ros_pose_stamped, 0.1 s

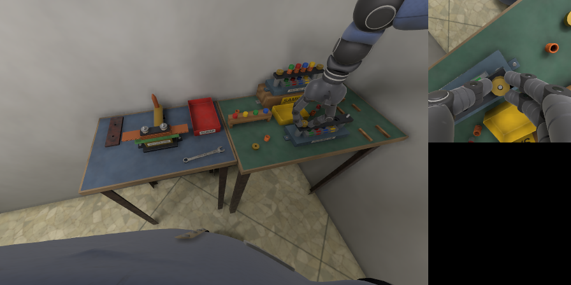R 638 -206 106, 0 -1 -100, 16 99 -1, 17, tips 0 -22 176, 15 16 177, -15 18 178. Base. Camera 127 14 555, 57 16 -80, 27 -96 0
pose: {position: {x: 0.6379, y: -0.2064, z: 0.1060}, orientation: {x: -0.081, y: -0.997, z: 0.003, w: 0.002}}
gripper: {position: 0.0169}
thumb: {thumb_x: 0.0000, thumb_y: -0.0223, thumb_z: 0.1759}
index: {index_x: 0.0152, index_y: 0.0160, index_z: 0.1771}
middle: {middle_x: -0.0152, middle_y: 0.0182, middle_z: 0.1778}
base: {forward: 0.0000, left: 0.0000, turn_left: 0.000}

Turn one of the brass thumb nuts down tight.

pose: {position: {x: 0.6382, y: -0.2055, z: 0.1057}, orientation: {x: -0.112, y: -0.994, z: 0.002, w: 0.002}}
gripper: {position: 0.0019}
thumb: {thumb_x: 0.0000, thumb_y: -0.0038, thumb_z: 0.1682}
index: {index_x: 0.0152, index_y: 0.0020, index_z: 0.1722}
middle: {middle_x: -0.0152, middle_y: 0.0038, middle_z: 0.1723}
